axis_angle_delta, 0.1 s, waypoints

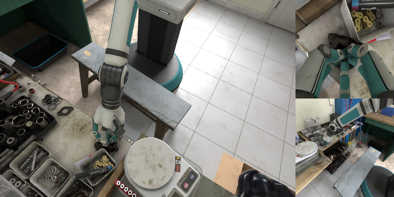R 793 264 657, 46 16 -87, 7 -99 -15, 3, tips 0 -7 142, 10 -5 144, 7 8 144, -6 9 144, -9 -5 144. Camera 924 451 1259, -51 -22 -83, -52 85 9

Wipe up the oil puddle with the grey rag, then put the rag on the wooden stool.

position: -0.4 2.0 -0.1; rotation: 0.02 0.21 0.98 1.4; gripper: 2.2; thumb: 0.0 1.9 -1.5; index: -3.1 1.2 -2.8; middle: -2.1 -2.6 -2.9; ring: 2.0 -2.7 -2.9; little: 3.2 1.3 -2.9
